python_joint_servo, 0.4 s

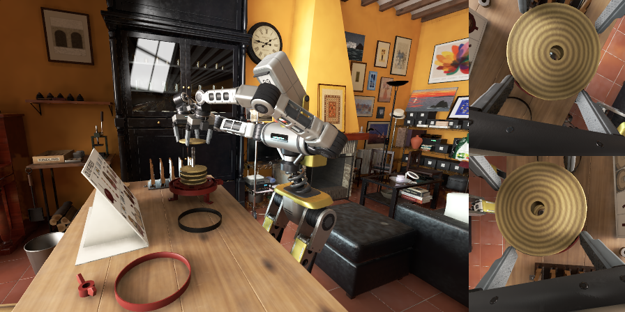R joints 103 61 -75 85 -65 109 -64, 437 -304 291, -5 34 -94, 99 14 0, 95. L joints 124 -13 -104 59 -46 71 -15, 422 -195 289, 4 -33 -94, -99 -14 0, 95. Torso joints 415. Base. Camera 742 758 425, -46 -86 -20, -88 47 2
right.servo_j([1.790, 1.058, -1.311, 1.488, -1.140, 1.894, -1.116])
right.gripper.move(0.095)
left.servo_j([2.156, -0.233, -1.812, 1.023, -0.803, 1.246, -0.258])
left.gripper.move(0.095)
torso.move(0.415)
base.move(0.000, 0.000, 0.000)

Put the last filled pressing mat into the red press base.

right.servo_j([1.729, 1.093, -1.317, 1.548, -1.149, 1.823, -1.122])
right.gripper.move(0.094)
left.servo_j([2.123, -0.221, -1.837, 1.088, -0.832, 1.162, -0.228])
left.gripper.move(0.094)
